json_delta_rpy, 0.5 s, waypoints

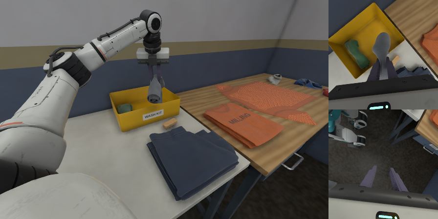R 359 -324 222, 15 10 -98, 99 -1 15, 50. L 539 494 246, 23 19 -95, 65 -76 1, 20. Base. Head 43 31. Camera 136 61 456, 62 58 -52, 68 -73 0

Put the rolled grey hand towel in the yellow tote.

{"right": {"position": {"x": 0.0, "y": -0.1, "z": -0.2}}, "left": {"position": {"x": 33.1, "y": 129.7, "z": -8.0}, "rotation": {"roll": 0.9, "pitch": -4.5, "yaw": 29.8}, "grip": 0.14}, "base": {"forward": -0.3, "left": 0.0, "turn_left": 0.0}, "head": {"pan": -0.1, "tilt": 0.0}}
